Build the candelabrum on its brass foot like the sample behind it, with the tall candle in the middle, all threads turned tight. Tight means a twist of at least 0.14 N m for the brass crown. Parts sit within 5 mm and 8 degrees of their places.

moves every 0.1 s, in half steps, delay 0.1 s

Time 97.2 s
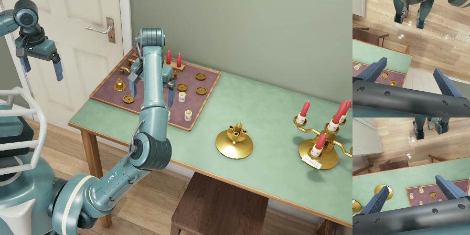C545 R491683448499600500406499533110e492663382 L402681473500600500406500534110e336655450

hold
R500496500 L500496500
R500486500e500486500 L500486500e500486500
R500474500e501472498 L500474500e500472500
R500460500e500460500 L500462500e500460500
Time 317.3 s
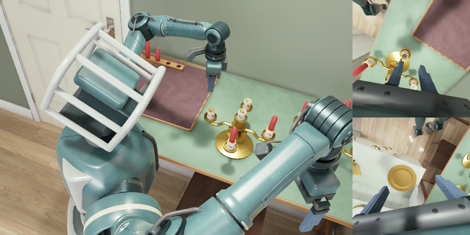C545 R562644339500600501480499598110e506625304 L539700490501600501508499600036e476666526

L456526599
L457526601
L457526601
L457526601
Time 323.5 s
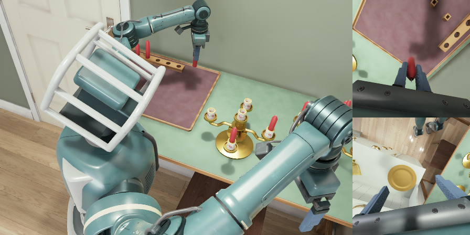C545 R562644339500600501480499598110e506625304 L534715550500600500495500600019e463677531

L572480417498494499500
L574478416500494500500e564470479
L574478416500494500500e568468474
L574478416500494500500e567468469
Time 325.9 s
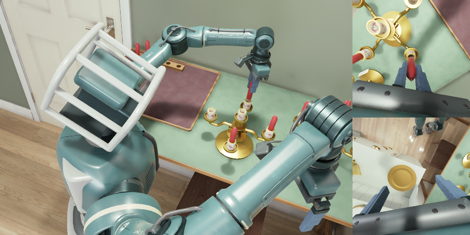C545 R562644339500600501480499598110e506625304 L581711497500600497482503598019e508667509

L500518500
L500522500
L498524499
L498520499
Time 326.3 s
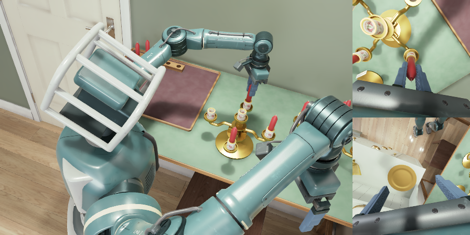C545 R562644339500600501480499598110e506625304 L581715497500600497482503598019e507669510

L498514499
hold
hold
L500502500502500501514
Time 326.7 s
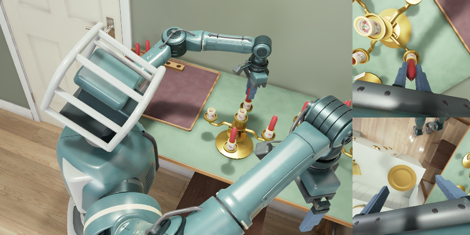C545 R562644339500600501480499598110e506625304 L581718496500600497482503598019e507670511

hold
hold
L500500500
L500496500
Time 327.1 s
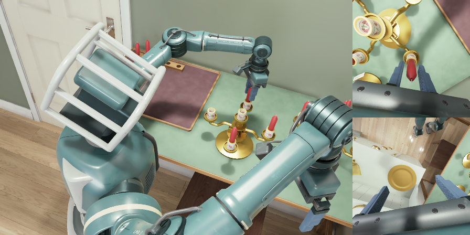C545 R562644339500600501480499598110e506625304 L581718496499600498482502598033e507670511

L500486500
L500470500
L500442500e502470489
L496418505e499460486
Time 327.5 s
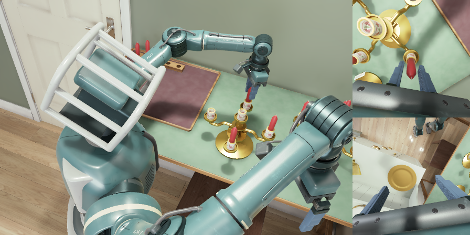C545 R562644339500600501480499598110e506625304 L581715496499600498482502598033e508669510

L477412520498498499500e483462501
L459422541498494499503
L440444562500492497500
L428466573503490497500
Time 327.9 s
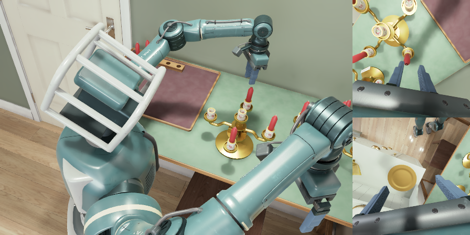C545 R562644338500600501480499598110e506625304 L578700499500600498481502598033e504662510

L422486578503490497500
L422496578501490498500
L423506579500490497500e421518545
L422510580500490497500e418518540
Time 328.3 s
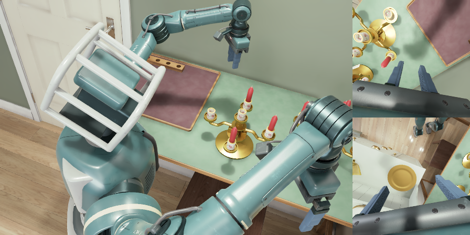C545 R562644339500600501480499598110e506625304 L561694516503600499474502596036e488663521

L422514578501490498500
L422516578501490498500
L423518579503490497500
L423516579503492497500
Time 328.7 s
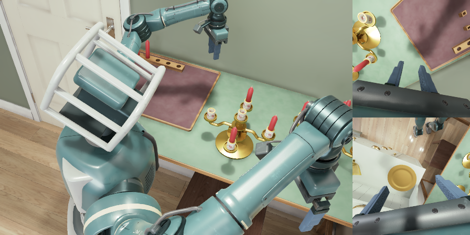C545 R562644339500600501480499598110e506625304 L545696532505600500467502594036e472669528

L422516578503492497500
L422516578501490498500
L424518577501490498500
L423518579501490498500
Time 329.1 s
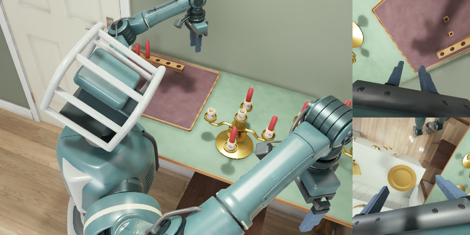C545 R562644339500600501480499598110e506625304 L528700548508600502461502592036e457677531

L422518578503490497500
L422516578503490497500
L423516579503490497500
L423516579504490498500
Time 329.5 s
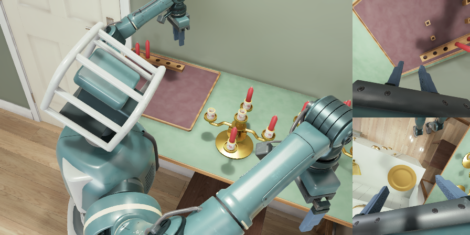C545 R562644339500600501480499598110e506625304 L512703565510599503454502589036e447684531

L424518577504490498500
L424520577501490498500
L424522577501490498500
L422526578504490498500
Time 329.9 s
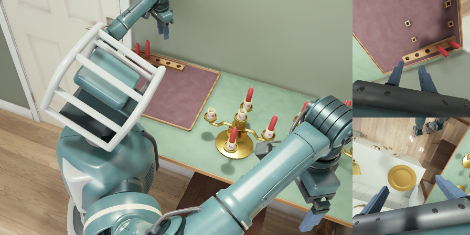C545 R562644339500600501480499598110e506625304 L496707581511599505448501585036e442687530

L424530577504490498500
L427536574504490498500
L431544573504490498500
L435554568504490498500
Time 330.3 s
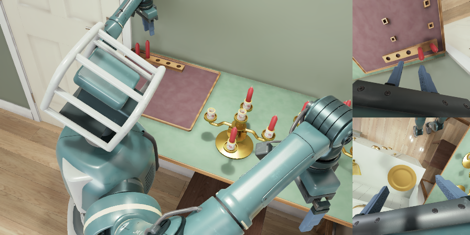C545 R562644339500600501480499598110e506625304 L479713597512599508442501582036e441688530

L446566556504490498500
L460570542504492498500
L478558526504494498500
L492538512
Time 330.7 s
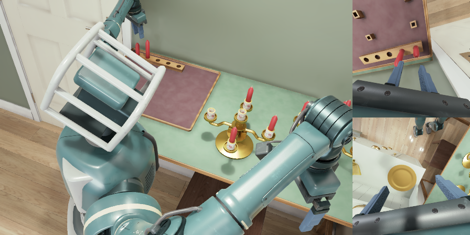C545 R562644339500600501480499598110e506625304 L468725607513599510437500578036e443687531

L499520502501498498500
L500506500
hold
hold
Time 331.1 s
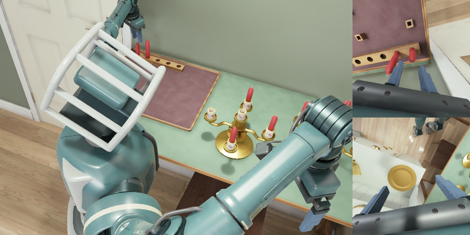C545 R562644339500600501480499598110e506625304 L466732610514598512435500576036e442688530

hold
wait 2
L502498501
hold
hold
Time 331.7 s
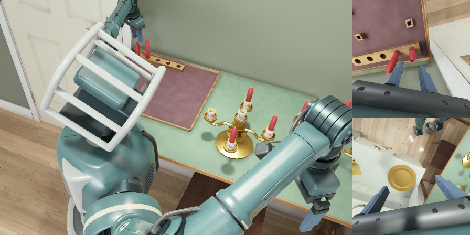C545 R562644339500600501480499598110e506625304 L467732610514598512435500576036e442688530

hold
L498508499
L498518499
L498534499
L500546500
